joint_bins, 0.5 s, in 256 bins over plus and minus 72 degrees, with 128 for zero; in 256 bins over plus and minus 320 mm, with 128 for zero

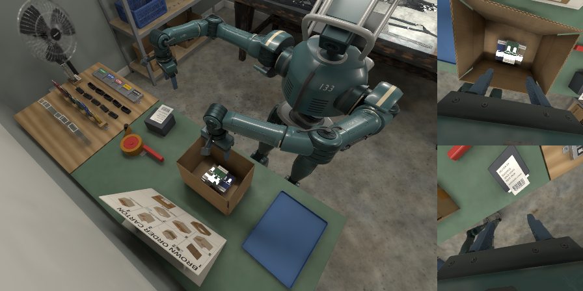R joints 102 84 -87 92 -88 105 16, 391 -513 1137, 0 0 -100, -13 -99 0, 71. L joints 104 -6 -97 62 -74 89 76, 484 -92 1121, 0 1 -100, 16 -99 -1, 69. Torso joints 482. Base. Camera 746 223 1830, -34 -40 -85, -73 68 -3

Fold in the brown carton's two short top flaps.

124 126 126 133 129 122 137 164 127 133 128 137 126 126 116 162 128 128 128 128
